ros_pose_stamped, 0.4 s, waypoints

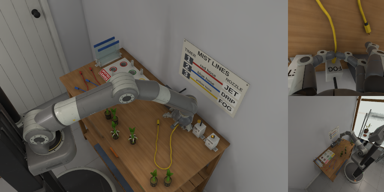R 751 -12 40, 7 25 -97, -36 91 21, 0, tips 0 -14 159, 30 96 176, 0 8 161, -30 96 175. Camera 240 -674 1258, 25 59 -77, 92 -39 0
pose: {position: {x: 0.7506, y: -0.0116, z: 0.0398}, orientation: {x: -0.179, y: 0.975, z: 0.117, w: 0.059}}
gripper: {position: 0.0000}
thumb: {thumb_x: 0.0000, thumb_y: -0.0143, thumb_z: 0.1594}
index: {index_x: 0.0303, index_y: 0.0960, index_z: 0.1758}
middle: {middle_x: 0.0000, middle_y: 0.0082, middle_z: 0.1608}
ring: {ring_x: -0.0303, ring_y: 0.0965, ring_z: 0.1754}

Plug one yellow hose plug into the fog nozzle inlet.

pose: {position: {x: 0.7506, y: -0.0115, z: 0.0400}, orientation: {x: -0.179, y: 0.975, z: 0.117, w: 0.061}}
gripper: {position: 0.0251}
thumb: {thumb_x: 0.0000, thumb_y: -0.0261, thumb_z: 0.1587}
index: {index_x: 0.0303, index_y: 0.1211, index_z: 0.1600}
middle: {middle_x: 0.0000, middle_y: 0.0224, middle_z: 0.1600}
ring: {ring_x: -0.0303, ring_y: 0.1243, ring_z: 0.1571}
